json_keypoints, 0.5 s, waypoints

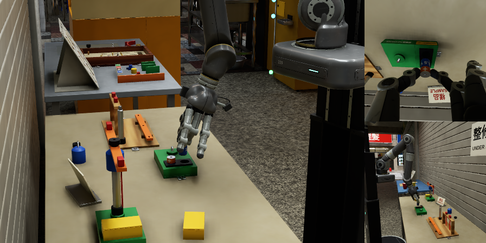R 336 -261 110, 37 -14 -92, 36 93 0, 20, tips 0 -23 175, 30 107 171, 0 20 178, -30 99 175. Base. Camera 1268 1161 714, -52 -80 -31, -84 55 -1
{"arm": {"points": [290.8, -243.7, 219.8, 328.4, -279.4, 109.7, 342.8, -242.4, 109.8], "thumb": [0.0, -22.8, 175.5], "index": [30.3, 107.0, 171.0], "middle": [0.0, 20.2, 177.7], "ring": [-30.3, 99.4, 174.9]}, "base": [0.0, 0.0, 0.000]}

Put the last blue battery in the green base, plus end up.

{"arm": {"points": [287.8, -240.5, 206.0, 327.8, -269.4, 95.9, 336.8, -245.9, 95.9], "thumb": [0.0, -9.5, 170.8], "index": [30.3, 108.2, 170.8], "middle": [0.0, -0.8, 169.3], "ring": [-30.3, 99.2, 175.0]}}
